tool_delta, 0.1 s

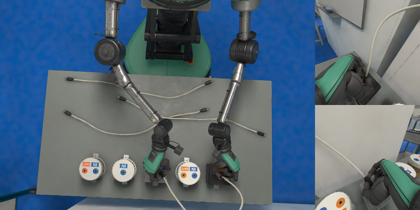R 43 1342 -73, 37 77 -52, -75 -8 -66, 2, tips 18 34 106, 18 57 109, 6 45 62, -10 44 56, -22 42 51. L 274 1362 -82, -32 70 -64, -90 0 45, 7, tips 18 -31 106, 18 -63 108, 6 -43 74, -10 -41 64, -22 -40 58. Base. Camera 1474, 2 99 15, 100 -2 0

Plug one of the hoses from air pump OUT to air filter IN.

R500500500500500500498t502512495i503487492m500500500r500500500l500500500 L499499501499501500493t500495500i501505500m500500501r500501502l501501502 B500500500
